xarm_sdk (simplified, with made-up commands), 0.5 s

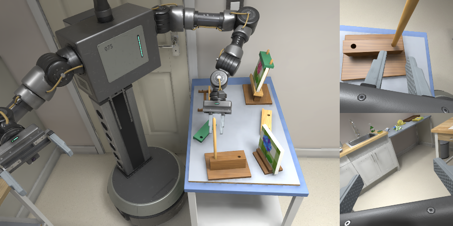R 487 -471 460, 98 12 -14, 11 -99 -6, 110. L 518 97 150, 44 -64 -63, -85 -53 -5, 31. Camera 954 -467 894, -59 46 -66, 69 71 -11
right.set_servo_cartesian([486.6, -471.1, 460.3, -156.5, -81.4, -16.9])
right.set_gripper_position(850)
left.set_servo_cartesian([517.9, 97.3, 150.4, -175.4, -50.5, -61.6])
left.set_gripper_position(239)

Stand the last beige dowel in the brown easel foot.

right.set_servo_cartesian([487.0, -471.9, 459.6, -156.4, -81.4, -17.0])
left.set_servo_cartesian([464.2, 154.1, 131.6, -178.8, -29.0, -57.5])
left.set_gripper_position(277)
